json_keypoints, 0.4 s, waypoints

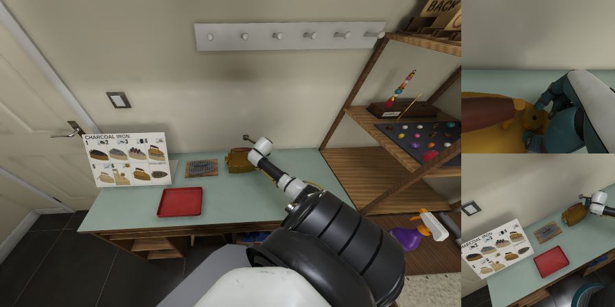R 418 -596 89, 18 6 -98, 27 -96 -1, 18, tips 15 24 124, 15 70 126, 7 44 72, -10 40 64, -22 41 56. Base. Camera 51 -59 761, 53 -46 -72, -66 -75 0
{"arm": {"points": [396.0, -603.3, 206.6, 412.6, -577.9, 89.0, 422.9, -614.4, 88.7], "thumb": [14.6, 23.7, 124.1], "index": [15.4, 69.9, 125.6], "middle": [6.7, 43.6, 72.1], "ring": [-10.1, 40.4, 64.0], "little": [-22.1, 40.6, 56.1]}, "base": [0.0, 0.0, 0.000]}

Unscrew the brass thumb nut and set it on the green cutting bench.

{"arm": {"points": [393.5, -587.6, 206.2, 424.5, -577.0, 89.2, 413.0, -613.4, 89.1], "thumb": [14.7, 23.5, 124.2], "index": [14.6, 69.8, 125.6], "middle": [5.7, 43.5, 74.3], "ring": [-10.1, 40.4, 66.2], "little": [-21.3, 40.6, 57.4]}, "base": [-0.1, -0.1, 0.000]}
